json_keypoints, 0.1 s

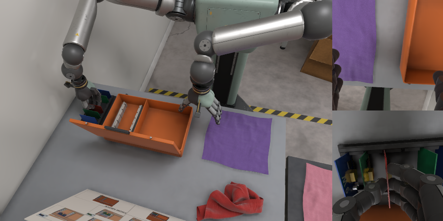R 500 -545 68, 1 -1 -100, -100 -1 -1, 0, tips 0 -8 145, 23 8 146, 0 7 147, -23 7 147. L 483 -50 155, 0 0 -100, 0 -100 0, 126, tips 0 76 145, 23 -74 147, 0 -74 147, -23 -74 147. Base. Camera 959 26 896, -51 -23 -83, -29 95 -9
{"right": {"points": [498.9, -543.7, 188.1, 509.7, -545.2, 68.2, 489.7, -545.4, 68.1], "thumb": [0.0, -7.8, 144.9], "index": [23.0, 7.6, 146.4], "middle": [0.0, 7.1, 146.6], "ring": [-23.0, 7.0, 146.6]}, "left": {"points": [483.1, -50.2, 274.7, 482.8, -123.0, 154.6, 482.8, 23.1, 154.8], "thumb": [0.0, 75.7, 144.9], "index": [23.0, -74.0, 146.6], "middle": [0.0, -74.0, 146.6], "ring": [-23.0, -74.0, 146.6]}, "base": [0.0, 0.0, 0.000]}

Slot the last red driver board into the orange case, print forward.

{"right": {"points": [499.6, -543.8, 195.7, 510.4, -545.3, 75.8, 490.4, -545.5, 75.7], "thumb": [0.0, 0.5, 141.4], "index": [23.0, 4.1, 145.2], "middle": [0.0, 2.8, 144.9], "ring": [-23.0, 2.7, 144.9]}, "left": {"points": [483.0, -50.0, 274.8, 482.7, -123.0, 154.7, 482.7, 23.1, 154.8]}}
